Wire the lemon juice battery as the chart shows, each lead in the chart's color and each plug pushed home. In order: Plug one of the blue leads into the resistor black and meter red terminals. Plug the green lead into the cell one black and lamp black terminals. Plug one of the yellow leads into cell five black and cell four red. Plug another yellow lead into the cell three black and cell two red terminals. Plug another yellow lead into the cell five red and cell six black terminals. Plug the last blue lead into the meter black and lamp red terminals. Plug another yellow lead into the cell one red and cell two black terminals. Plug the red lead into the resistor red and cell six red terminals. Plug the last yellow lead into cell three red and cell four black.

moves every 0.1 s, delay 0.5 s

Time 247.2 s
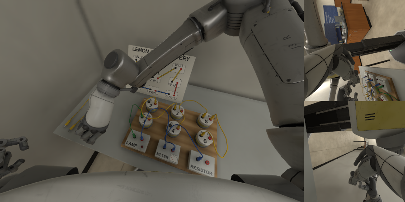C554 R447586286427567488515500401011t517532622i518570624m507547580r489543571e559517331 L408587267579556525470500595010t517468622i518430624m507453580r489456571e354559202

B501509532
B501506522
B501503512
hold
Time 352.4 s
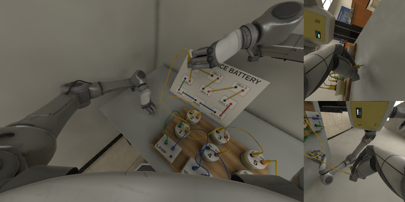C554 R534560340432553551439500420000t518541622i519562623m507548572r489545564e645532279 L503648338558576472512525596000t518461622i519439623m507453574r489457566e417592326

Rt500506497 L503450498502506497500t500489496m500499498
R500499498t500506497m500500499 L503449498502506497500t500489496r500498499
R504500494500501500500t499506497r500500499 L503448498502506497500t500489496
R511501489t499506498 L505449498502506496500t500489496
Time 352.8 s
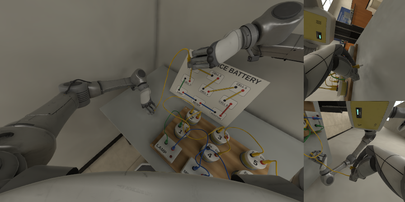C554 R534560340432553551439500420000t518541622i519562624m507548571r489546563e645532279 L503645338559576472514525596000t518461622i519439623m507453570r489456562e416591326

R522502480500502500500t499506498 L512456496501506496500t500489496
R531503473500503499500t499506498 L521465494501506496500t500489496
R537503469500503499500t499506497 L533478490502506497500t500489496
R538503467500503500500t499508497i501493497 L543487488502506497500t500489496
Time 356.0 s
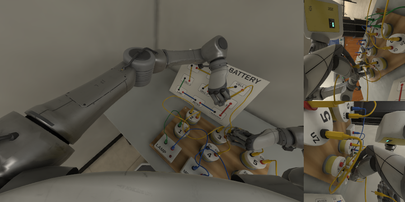C554 R589625297450555567420500440000t518541622i520561624m507548568r489546560e651524235 L578597320561567457558500582000t518461622i519439623m507452567r489453560e487558328

Lt499489496
Lt499489496
Lt499489496
R499501500 Lt499489496
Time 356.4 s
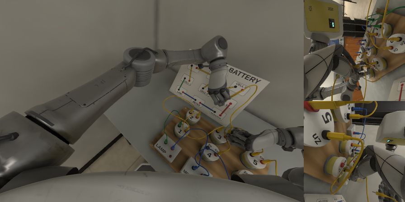C554 R590626297451556567420500440000t518541623i519562624m507548567r489546560e651524235 L578597320561567457558500582000t518461622i519439623m507452567r489453560e487558328

R500504500 Lt499489496
R500505499 Lt499489496
R500504498 Lt499489496
R500504498 Lt499489496
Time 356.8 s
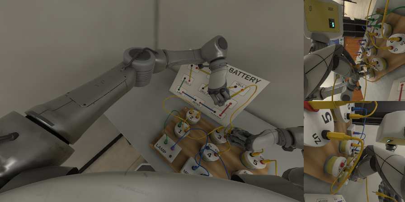C554 R590626297451556567420500440000t518541622i519562624m507548568r489546560e651524235 L578597320561567457558500582000t518461622i519439623m507452567r489453560e487558328

R499503498 Lt499489496
R500502498 Lt499489496
R501501497 Lt499489496
R502501496t501507498i501494497 Lt499489496
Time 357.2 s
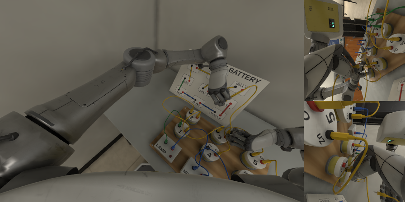C554 R590628298451556567420500440000t518541622i519562624m507548568r489546560e651525236 L578597320561567457558500582000t518461622i519439623m507452567r489453560e487558328

R502501495t501508497i501492496 Lt499489496
R502502496t501510497i501491496 Lt499489496
R501504498t501511496i502490495 Lt499489496
R499505499t501513495i502488494 Lt499489496
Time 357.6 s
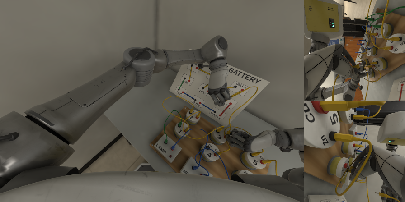C554 R590629297451556567420500440000t518541622i519562624m507548568r489546560e651526237 L578597320561567457558500582000t518461622i519439623m507452567r489453560e487558328

R499505499t502514494i503487493 Lt499489496
Rt502514494 Lt499489496
Rt502514494 Lt499489496
Rt501514494 Lt499489496
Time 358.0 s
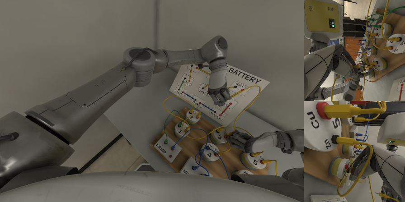C554 R591630296451556567420500440000t518541623i519562624m507548568r489546560e651526237 L578597320561567457558500582000t518461622i519439623m507452567r489453560e487558328

Rt501514494i501486493 Lt499489496
Rt501514494 Lt499489496
Rt501514494 Lt499489496
Rt501510496i501490495m500500499 Lt499489496
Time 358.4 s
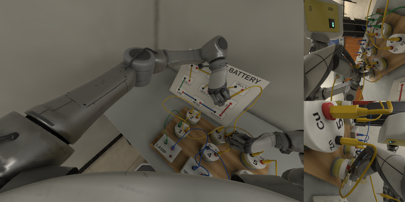C554 R592631296451556567420500440000t518541623i520562624m507548568r489546560e652527237 L578597320561567457558500582000t518461622i519439623m507452567r489453560e488558328

Rt501507498i501493497 Lt499489496
Lt499489496
Lt499489496
Rt500505498i501495497m500500502r500499502 Lt499489496
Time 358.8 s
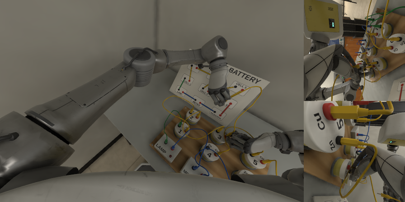C554 R592631296451556567420500440000t518541623i519562624m507548568r489546560e652527238 L578597320561567457558500582000t518461622i519439623m507452567r489453560e487558328

Rt500499498i500500498m500498507r500499506 Lt498489496
R498498500t499495499i499504499m500499508r500496508 Lt498489496
Rt499494500i499504500r500497508 Lt498489496
R499493499t499494501i499504501m500500503r500499506 Lt498489496
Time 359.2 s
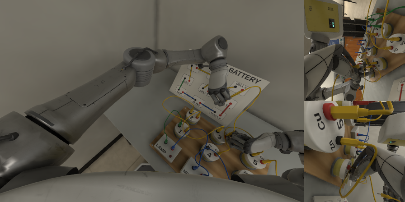C554 R592631296451556567420500440000t518541623i519562625m507548567r489546560e652527238 L578597320561567457558500582000t518461622i519439623m507452567r489453560e487558328

R499486499t500497500i500501500m500500502 Lt498489496
R498482500t500499500m500500502r500501501 Lt498489496
R496482501t500501500i500498500m500500504 Lt498489496
R495488501t500503499i500497499 Lt498489496
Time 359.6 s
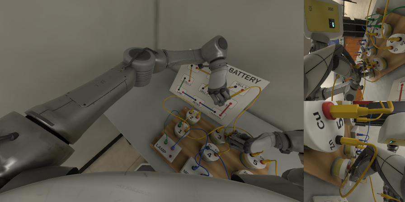C554 R591631296451556567420500440001t518539622i519564623m507547574r489543567e652527238 L578597320561567457558500582000t518461622i519439623m507452567r489453560e487558328

R496494502t500501500i500499500 Lt498489496
R497498501t500501500 Lt498489496
Lt498489496
Ri500499500 Lt498489496
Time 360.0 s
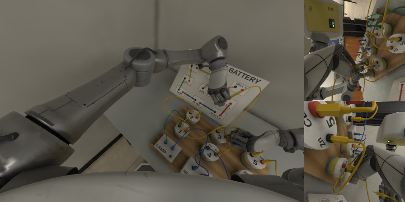C554 R591626296451556567420500440006t517535622i518567624m507547577r489543571e651524235 L578597320561567457558500582000t518461622i519439623m507452567r489453560e487558328

Lt498489496
Rt501504500i501495500 Lt498489496
Lt498489496
Rt501505500i501495500 Lt498489496
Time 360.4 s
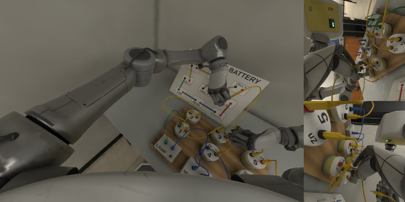C554 R590624297451556567420500440004t517536622i518566624m507547580r489544571e650522234 L578597320561567457558500582000t518461622i519439623m507452567r489453560e487558328

Rt501505500i500495500 Lt498489496
Ri500495500 Lt498489496
Rt500501500i500499499 Lt498489496
Rt500504498i501495497m500500499r500500499 Lt498489496
Rt501508497i502492496m500500497r500500497 Lt498489496
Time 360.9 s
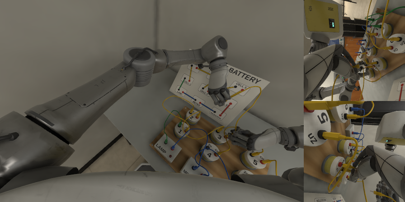C554 R590624297451556567420500440000t518540622i519561624m507547580r489544571e650522234 L578597320561567457558500582000t518461622i519439623m507452567r489453560e487558328

Rt501509497i502491496m500500496 Lt498489496
R499500499t500505499i500495498r500500497 Lt498489496
R499502499t500503499i500497499m500500497r500500497 Lt498489496
R500504498t500504499i500496498m500500497r500500497 Lt498489496
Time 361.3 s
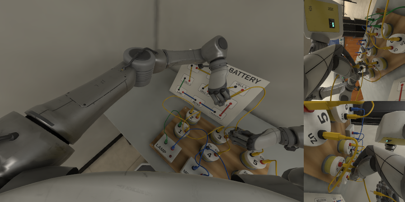C554 R590624297451556567420500440000t518542622i519559624m507547580r489544571e650522234 L578597320561567457558500582000t518461622i519439623m507452567r489453560e487558328

R499506498t500506498i501494497m500500497r500500497 Lt498489496
R499507499t500507497i501493496m500500497r500501497 Lt498489496
R499509499t501508497i502493496m500500497r500501497 Lt498489496
R500510499t501510496i502492495m500501497r500501497 Lt498489496
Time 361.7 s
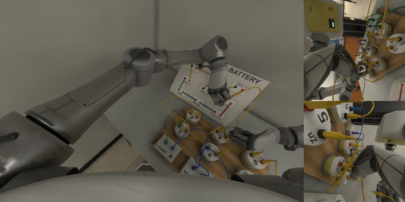C554 R590624297451556567420500440000t519545622i520555623m507547576r489544568e650522234 L578597320561567457558500582000t518461622i519439623m507452567r489453560e487558328

R501509498t501510496 Lt498489496
R500508497t501510496i501491495m500501499r500501498 Lt498489496
R500506497t501510496m500501500 Lt498489496
Rt501510496r500502499 Lt498489496
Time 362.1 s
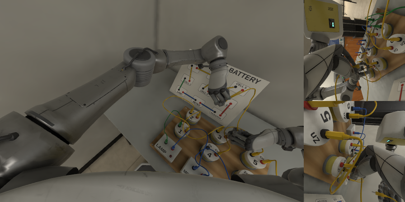C554 R590626298450556567420500440000t519545622i520555623m507547571r489544564e651524235 L578597320561567457558500582000t518461622i519439623m507452567r489453560e488558328

Rt501511495 Lt498489496
Rt501511495 Lt498489496
Rt501511495 Lt498489496
Rt501511495 Lt497489496
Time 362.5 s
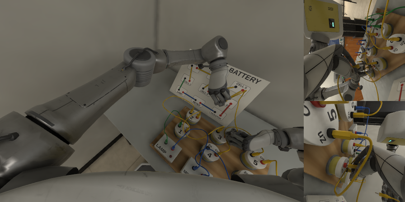C554 R589629298450556567420500440000t519544623i521555623m507548567r489545561e652526237 L578597320561567457558500582000t518461622i519439623m507452567r489453560e488558328

Rt501511495 Lt497489496
Rt501511495 Lt497489496
Rt501512495i501490494 Lt497489496
Rt502521490i502482488m500499502r500499501 Lt497489496
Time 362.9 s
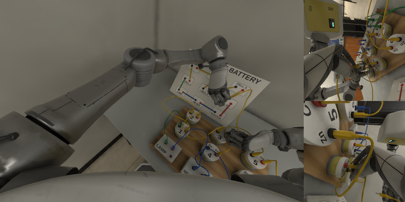C554 R589629298451556567420500440000t519544623i521555623m507549567r489547560e652526237 L578597320561567457558500582000t518461622i519439623m507452567r489453560e488558328

Rt504530483i504474480 Lt497489496
R501504498t504530482m500500501 Lt497489496
R500506499t504530482i505474479 Lt497489496
R499508500t504530482i506475480r500500499 Lt497489496
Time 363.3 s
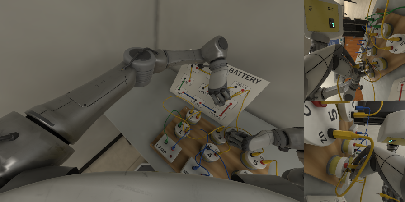C554 R589629298451556567420500440000t519544623i521555623m507549567r489547560e652526237 L578597320561567457558500582000t518461622i519439623m507452567r489453560e488558328

R498509500t504530482i506475480 Lt497489496
R499509500t504530482 Lt497489496
R498508500t504530483 Lt497489496
R498505499t504530483 Lt497489496
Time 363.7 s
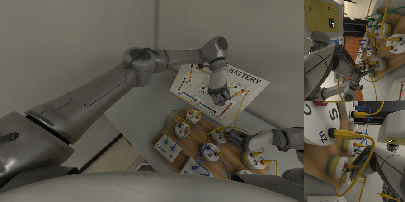C554 R589630298450556567420500440000t519545622i520554623m507549567r489546561e652527238 L578597320561567457558500582000t518461622i519439623m507452567r489453560e488558328

R499503499t504530483 Lt497489496
Rt504530483 Lt497489496
Rt504530483 Lt497489496
Rt504530483 Lt497489496
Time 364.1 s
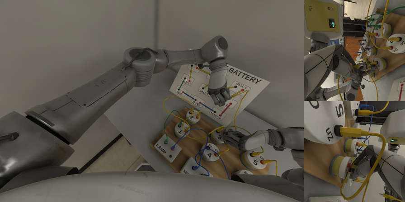C554 R588633299450556567420500440000t519545622i520554622m507549567r489546560e652529240 L578597320561567457558500582000t518461622i519439623m507452567r489453560e488558328

Rt504530483 Lt497489496
Rt504530483 Lt497489496
Rt504530483 Lt497489496
Rt504530483 Lt497489496
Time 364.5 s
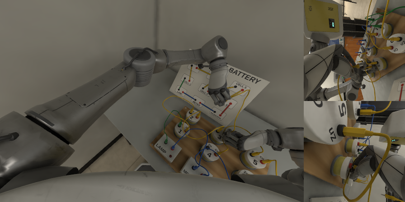C554 R588634299451556567420501440000t519545622i520554622m507549567r489546560e653530241 L578597320561567457558500582000t518461622i519439623m507452567r489453560e488558328

Rt504530483 Lt497489496
Rt504530483i506475481 Lt497489496
R499499499t502522488i504482487m500499503r500500502 Lt497489496
Rt500505496i501498496m500500505r500499506 Lt497489496
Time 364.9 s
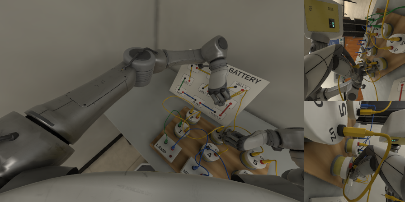C554 R588634299451556567420501440000t519545622i520554622m507549567r489546560e653530241 L578597320561567457558500582000t518461622i519439623m507452567r489453560e487558328

Rt498492500i498512501m500498507r500496508 Lt497489496
Rt498490500i498513501m499498512r500497508 Lt497489495i502511494
R499499500t498490500i498511502m499498512r500499508 Lt497489495
R498498501t499493500m499500511r500501507 Lt497489496
R497492502t500497500m500501510r500501505 Lt497489496i502511495
R496483503t500501500r500501503 Lt497489496
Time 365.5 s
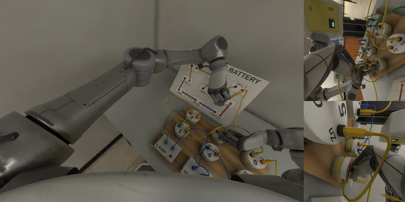C554 R588634299451556567420501440000t519544622i520554622m507549567r489546562e652530241 L578597320561567457558500582000t518461622i519439623m507452567r489453560e487558328

R497477502m500501507 Lt497489496
R500478498t500501500i500499500m500500501r500500499 Lt497489496
R503485495t500503500i500497500m500500497r500500497 Lt497489496
R504494494t500502499i500497499m500500496r500500497 Lt497489496
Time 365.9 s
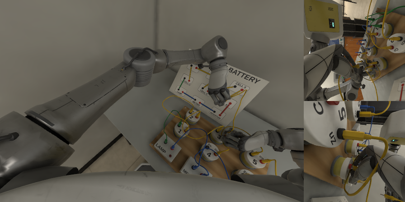C554 R588633299451555567420500441008t517533622i518567624m507546576r489543572e652530241 L578597321561567457558500582000t518461621i519439623m507452567r489453560e487558329

R503499496t500501500i500499500 Lt497489496
Rt500501500i500499500m500500499 Lt497489496
R499499500t500504499i501496498m500500498r500500498 Lt497489496
Rt500502500i500498500m500500499r500499500 Lt497489496
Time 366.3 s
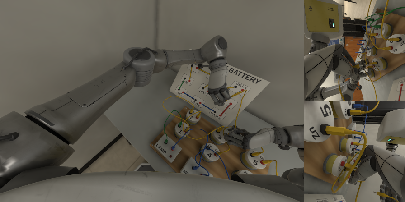C554 R588626299451556567420501441008t517533622i518568624m507547585r489544575e651524236 L578597321561567457558500582000t518461621i519439623m507452567r489453560e487558328

Rt500504501i500496501 Lt496489496
Rm500500501r500500501 Lt496489496
Rt501504500i501495500 Lt496489496
Rt501506500i501494500 Lt496489496
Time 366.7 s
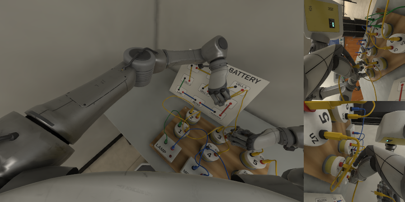C554 R590624298451556567420500440005t517535622i518566624m507547581r489544572e650523235 L578597320561567457558500582000t518461621i519439623m507452567r489453560e487558328

Ri501494500 Lt496489496
Rt500502499i500497498 Lt496489496
Rt501507497i501493496m500500498r500500498 Lt496489496
Rt501511496i502489494m500500496r500500497 Lt496489496
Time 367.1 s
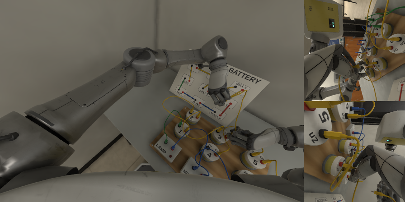C554 R590624298451556567420500440000t518539623i519562624m507547579r489543572e651523235 L578597320561567457558500582000t518461621i519439623m507452567r489453560e487558328

Rt501512496i502489495r500500497 Lt496489496
Rt501511496m500500497r500500497 Lt496489496
R499502499t501507498i502492497m500500497r500500497 Lt496489496
R499505498t500505499i501494497m500500497r500500497 Lt496489496
